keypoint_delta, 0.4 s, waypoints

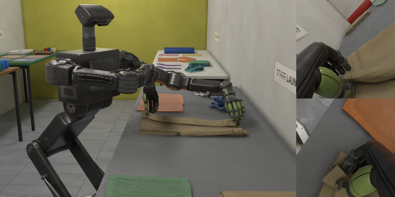R -9 502 1744, -3 92 -40, 14 40 91, 21, tips 15 29 125, 21 65 126, 4 65 125, -13 65 122, -27 68 109. L 400 498 1596, 10 84 -54, 7 54 84, 22, tips 15 -28 124, 21 -65 125, 4 -65 125, -13 -65 122, -28 -67 109. Base. Camera 539, 0 24 97, 100 1 0

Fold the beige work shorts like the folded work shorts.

R500500500501504508500499501t500500500i500500500m500500500r500500500l500500500 L500501503500493489501506510t501490498i500501499m500502499r500504500l500504500 B500500500
